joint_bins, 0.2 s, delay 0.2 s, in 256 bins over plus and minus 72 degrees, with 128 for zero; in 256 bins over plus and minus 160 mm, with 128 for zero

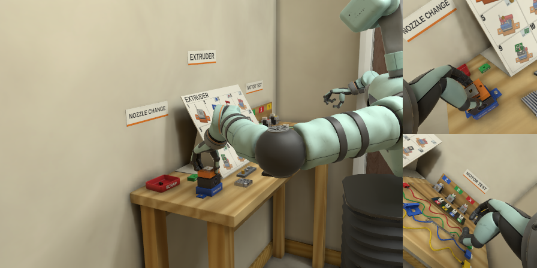R joints -23 54 81 73 128 -94 -15, 216 -745 132, 43 5 -90, 89 -21 42, 12, tips 15 22 91, 15 56 92, 5 37 62. L joints 80 56 -61 103 81 -68 78, 581 76 68, -7 -27 -96, -97 26 -1, 35, tips 12 -14 104, 16 -62 105, 3 -62 105. Torso joints 165. Base. Camera 295 1050 404, 29 -93 -22, -96 -29 -4

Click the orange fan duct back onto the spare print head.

128 128 128 128 128 128 128 37 128 128 128 128 128 128 128 128 128 127 128 128 128 127 129 128 65 128 128 128 128 128 128 128 128 128 128 128 128 128
